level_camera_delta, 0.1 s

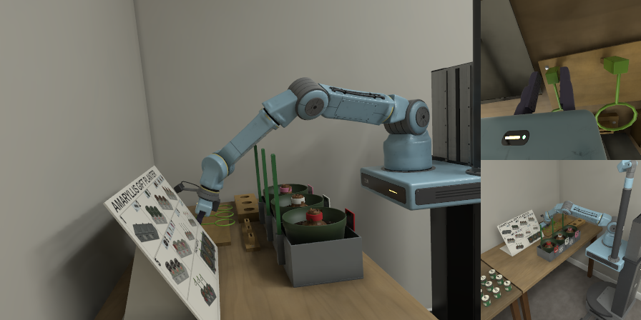R -163 307 959, -43 90 -2, -6 -1 100, 32. Base. Camera 369, -1 12 99, 100 9 0

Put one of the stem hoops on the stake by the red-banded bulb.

R498505498500500500500 B500500500
